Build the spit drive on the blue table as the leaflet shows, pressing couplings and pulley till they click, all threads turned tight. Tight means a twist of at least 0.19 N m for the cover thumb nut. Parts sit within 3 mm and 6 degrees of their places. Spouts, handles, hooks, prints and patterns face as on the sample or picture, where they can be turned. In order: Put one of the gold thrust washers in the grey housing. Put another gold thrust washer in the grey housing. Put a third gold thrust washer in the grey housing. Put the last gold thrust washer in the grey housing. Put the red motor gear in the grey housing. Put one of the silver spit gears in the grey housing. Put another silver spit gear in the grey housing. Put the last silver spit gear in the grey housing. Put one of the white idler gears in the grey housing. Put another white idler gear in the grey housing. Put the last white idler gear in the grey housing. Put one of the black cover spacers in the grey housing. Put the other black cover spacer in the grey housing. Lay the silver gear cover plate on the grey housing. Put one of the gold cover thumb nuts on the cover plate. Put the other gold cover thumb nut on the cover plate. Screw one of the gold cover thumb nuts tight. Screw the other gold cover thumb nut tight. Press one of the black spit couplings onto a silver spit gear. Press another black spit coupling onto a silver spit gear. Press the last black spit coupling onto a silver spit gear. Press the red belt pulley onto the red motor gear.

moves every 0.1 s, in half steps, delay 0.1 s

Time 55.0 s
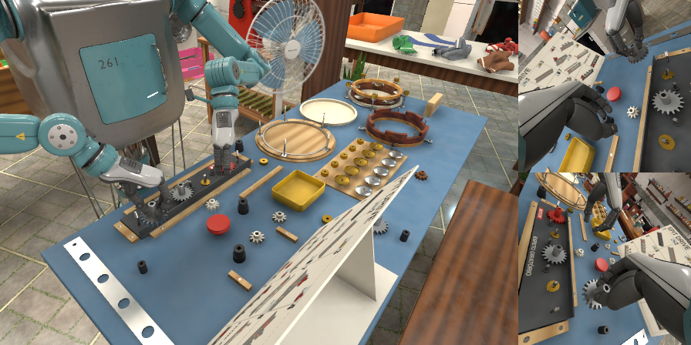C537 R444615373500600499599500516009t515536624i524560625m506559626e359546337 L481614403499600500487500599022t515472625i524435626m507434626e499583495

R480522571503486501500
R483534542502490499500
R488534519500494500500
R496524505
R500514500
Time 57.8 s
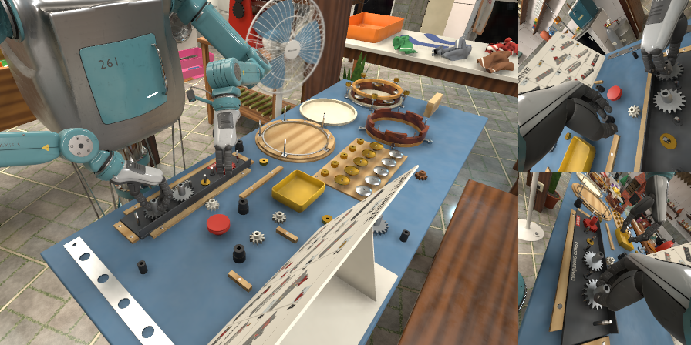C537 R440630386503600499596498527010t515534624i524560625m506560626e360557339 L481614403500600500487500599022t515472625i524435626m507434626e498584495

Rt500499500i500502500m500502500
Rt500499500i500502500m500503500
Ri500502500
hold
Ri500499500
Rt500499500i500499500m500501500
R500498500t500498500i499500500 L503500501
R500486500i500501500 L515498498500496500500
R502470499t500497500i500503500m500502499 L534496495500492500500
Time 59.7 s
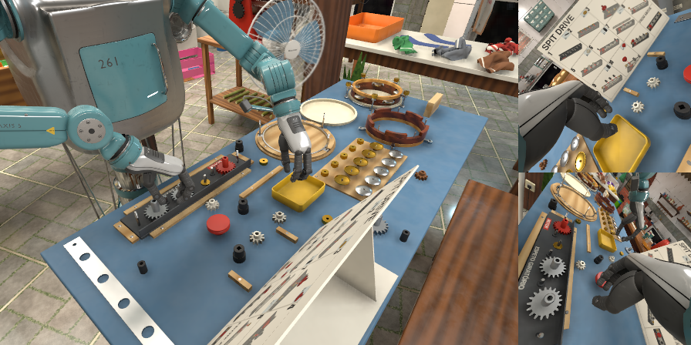C537 R455613373500600500596500526021t515529624i524565625m506565625e370544336 L525614396499600500448500585022t515472625i524435626m507434626e503577489

L600510487501472497500
L596516487499472498500
L580522487499476498500
L560526489499482498500
L535526494499488498500
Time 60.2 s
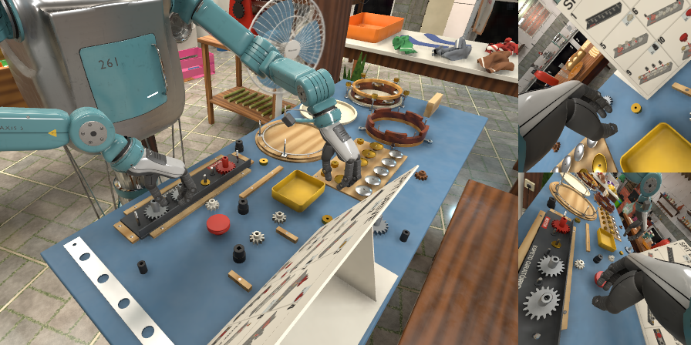C537 R456614373500600500596500526021t515529624i524565625m506565625e370545336 L552618393499600500428499569022t515472625i524435626m507434626e504569474

L515520498499492498500
L504512500
hold
hold
hold
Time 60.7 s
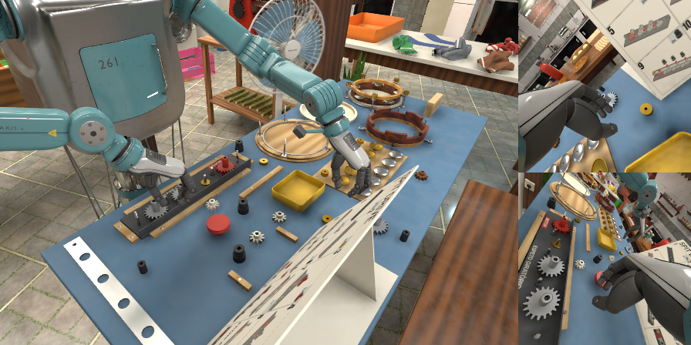C537 R456614373500600500596500526021t515529624i524565625m506565625e370545336 L555621392500600500424500565022t515472625i524435626m507434626e503569472

hold
B501500500
B510499500
B525499500
B539499500
B545498500
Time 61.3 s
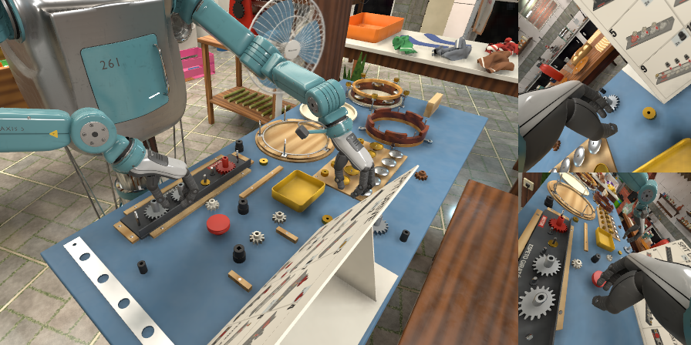C537 R460614368500600499596500526021t515529624i524565625m506565625e377545329 L560621388500600499424501565022t515472625i524435626m507434626e510569466

B543498501
B532499501
B515500500
L498498504
hold
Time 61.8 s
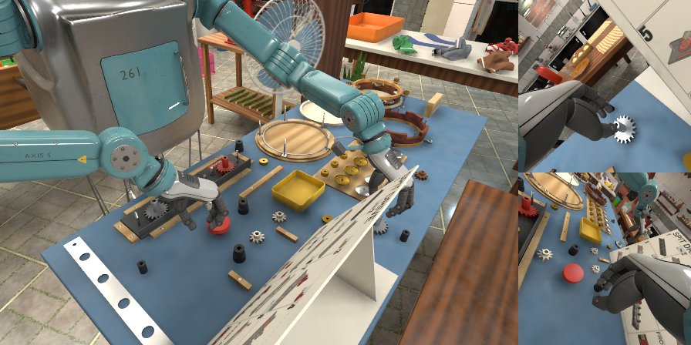C537 R474614356500600500596500527021t515529624i524565625m506565625e388545320 L574622376500600500424500565022t515472625i524435626m507434626e520569456

hold
hold
hold
hold
L498506504
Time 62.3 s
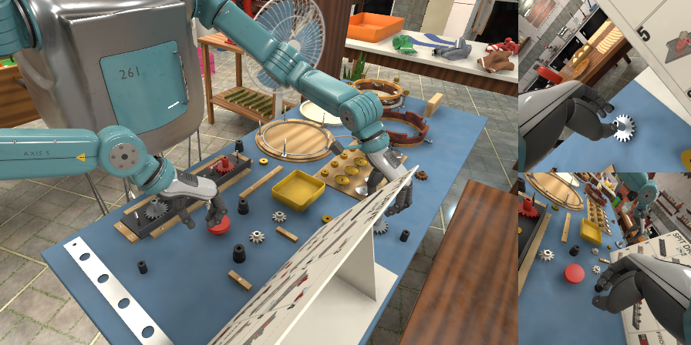C537 R473614357500600500596500526021t515529624i524565625m506565625e387545320 L573622376500600500424500565022t515472625i524435626m507434626e520569457

L498512505
L498512505
L499506503
hold
hold
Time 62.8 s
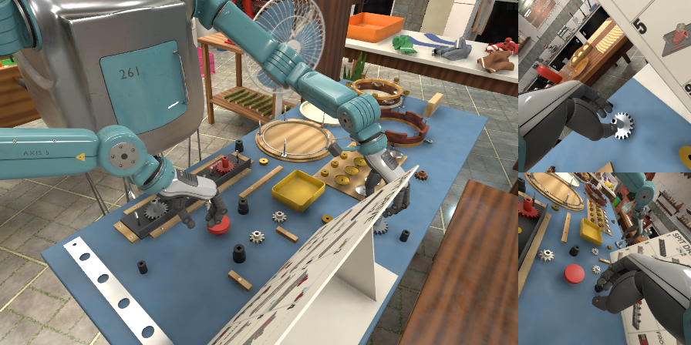C537 R473614357500600500596500526021t515529624i524565625m506565625e387545320 L572624377500600500424500565022t515472625i524435626m507434626e520570458

hold
L500506500
L500514500
L500524500
L500528500
L501530502
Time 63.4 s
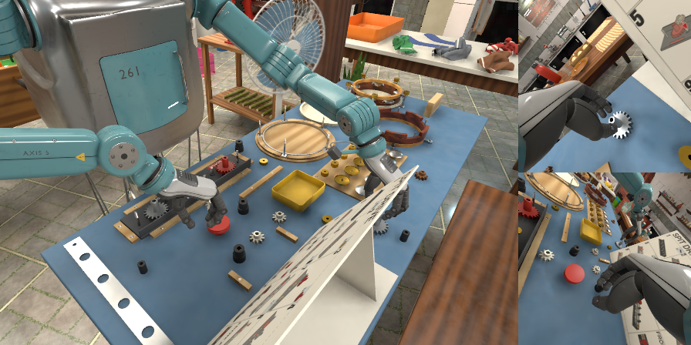C537 R473614357500600500596500526021t515529624i524565625m506565625e387545320 L572627377500600500424500565022t515472625i524435626m507434626e519571456

L500528500t500496500i500503500m500504500
L500522500t500494500i500506500m500506500
L500514500m500506500
Lt500495500i500506500m500501500
L498502501t500499499i500501499m500502499
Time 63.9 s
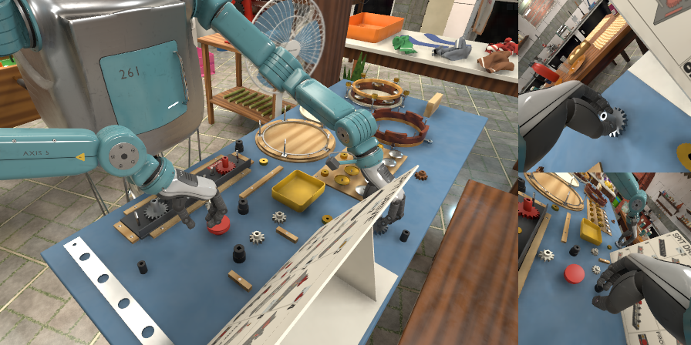C537 R473614357500600500596500526021t515529624i524565625m506565625e387545320 L572633377500600500424500565012t515467625i524440626m507439626e517572455

Lt500494498i499503499m500504498
Lt501489496i498505498m499507497
Li499506498
hold
Lm500505498
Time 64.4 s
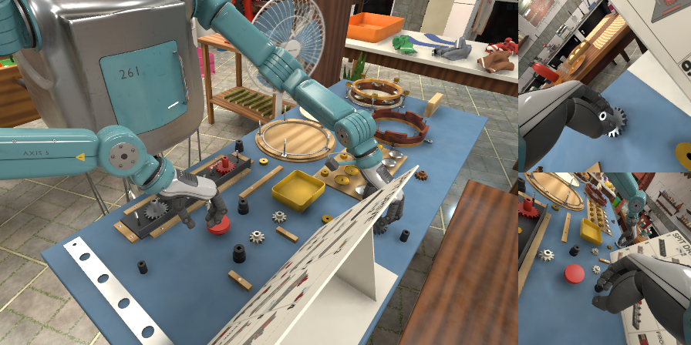C537 R473614357500600500596500526021t515529624i524565625m506565625e387545320 L572633377500600500424500565009t515465624i524441625m506441625e517572455

hold
hold
L500482500
L493460499500504500500
L470440503500508500500t501489497
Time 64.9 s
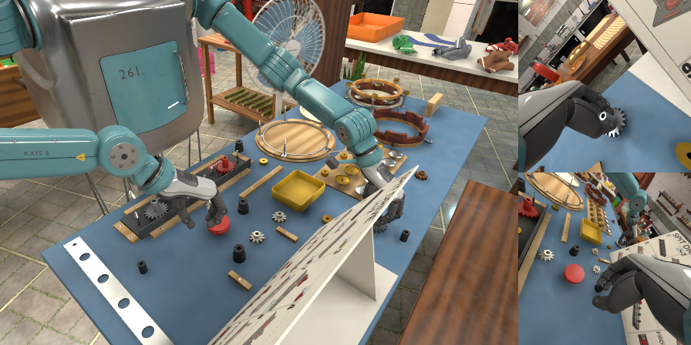C537 R473614357500600500596500526021t515529624i524565625m506565625e387545320 L572629377500600500425500566009t515465624i524441625m506441625e518572457

L440432511500514500500t501490497
L415440516500516500500t501489496i498506498
L398456519501516502500t501487496i498507498m500506498
L390472521501516502500t501486495m500507497e499520551
L386480521501518502500i498508497
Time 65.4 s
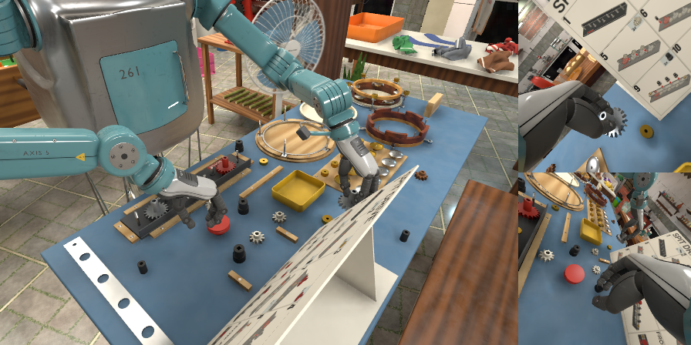C537 R473614357500600500596500526021t515529624i524565625m506565625e387545320 L550616381500600500434501575009t515465624i524441625m507441625e520577471

L384486522501518502500
L383490521501518502500
L385494520500518500500
L385496520500516500500
L384500522501516502500
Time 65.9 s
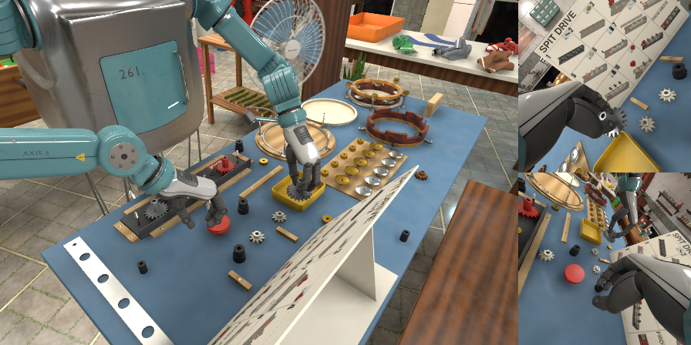C537 R473614357500600500596500526021t515529624i524565625m506565625e387545320 L520614387501600499447501585009t515465624i524441625m507441625e516584479

L387502520501516502500
L398506519501516502500e480518502
L415510516501514502500e482516501
L443514509501510502500e487512501
L468514504
